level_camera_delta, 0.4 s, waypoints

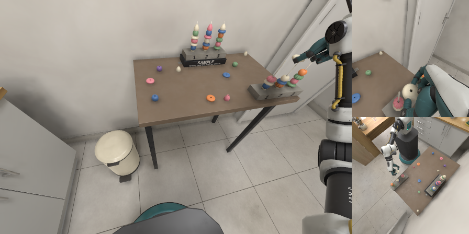R 465 217 465, -28 88 38, 80 0 60, 21, tips 17 21 107, 17 71 108, 6 45 63, -10 42 56, -22 42 51. Base. Head -14 37. Camera 409, 5 79 62, 100 -6 0

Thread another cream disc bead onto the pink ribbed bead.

R483505521500500500485t501505498i501493497m500500500r500499501l500500500 B500500500
